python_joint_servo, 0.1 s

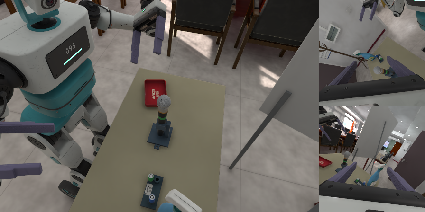R joints 3 36 74 142 -72 93 -21, 327 -332 367, 85 51 -14, 53 -80 28, 118. L joints 62 41 -18 125 -80 85 -47, 394 68 370, 27 -82 -50, -73 17 -67, 116. Torso joints 363. Base. Camera 637 -461 803, -21 61 -76, 92 38 5
right.servo_j([0.052, 0.625, 1.290, 2.481, -1.265, 1.615, -0.360])
right.gripper.move(0.118)
left.servo_j([1.087, 0.722, -0.307, 2.184, -1.404, 1.481, -0.819])
left.gripper.move(0.116)
torso.move(0.363)
base.move(0.000, 0.000, 0.000)

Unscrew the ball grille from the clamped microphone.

right.servo_j([0.041, 0.589, 1.116, 2.486, -1.428, 1.534, -0.403])
right.gripper.move(0.113)
left.servo_j([1.269, 0.632, -0.458, 2.045, -1.437, 1.617, -1.070])
left.gripper.move(0.114)
